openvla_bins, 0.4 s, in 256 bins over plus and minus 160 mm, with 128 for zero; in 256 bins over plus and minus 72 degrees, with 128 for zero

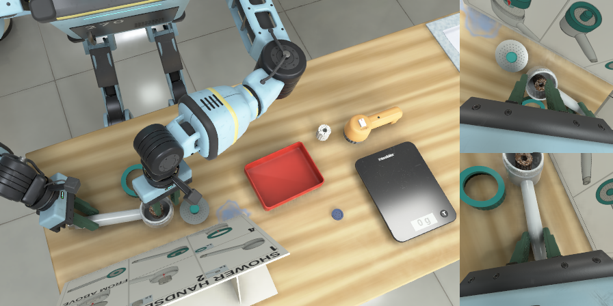R -310 148 984, 52 48 71, 18 75 -64, 26. L -140 112 959, -6 57 82, -80 46 -38, 34. Base. Camera 997, 4 -40 -92

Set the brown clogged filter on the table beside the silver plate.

128 128 128 128 128 128 0 111 130 131 146 116 103 80 128 128 128
